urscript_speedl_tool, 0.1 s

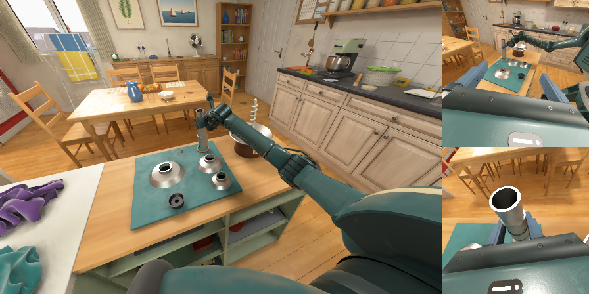R -94 343 621, -46 55 69, 83 -2 56, 40. L -459 155 89, 69 17 70, 68 17 -71, 110. Base. Head -22 38. Camera 513, 0 62 79, 100 0 0

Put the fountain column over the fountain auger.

speedl(in_tool([0.142, 0.095, -0.156, -0.13, 0.01, 0.06]), a=5) # right
rq_move(182) # right
speedl(in_tool([0.000, 0.000, 0.000, 0.00, 0.00, 0.00]), a=5) # left
rq_move(0) # left
set_base([0.000, 0.000, 0.00])
set_head([0.00, 0.00])
